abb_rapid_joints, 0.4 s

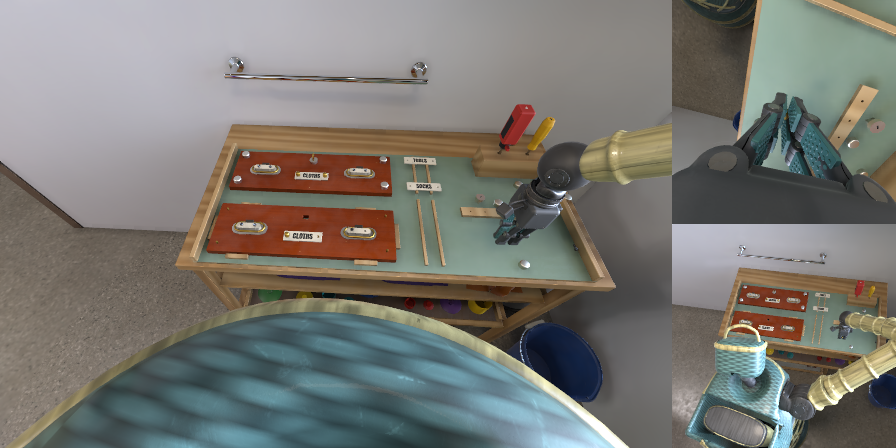R joints 136 41 17 125 -77 -43 -44, 585 -307 95, -1 -2 -100, 99 17 -1, 6. Torso joints 663. Base. Camera 120 16 700, 55 13 -82, 22 -97 0
MoveAbsJ [136.3,40.7,17.0,124.7,-77.3,-43.4,-43.8], vmax, fine, tool0;
g_MoveTo 5.8;
Set_torso [663.4];
Set_base [0.0,0.0,0.0];

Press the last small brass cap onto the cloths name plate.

MoveAbsJ [132.0,30.0,25.0,127.5,-77.2,-40.1,-29.9], vmax, fine, tool0;
g_MoveTo 0.0;
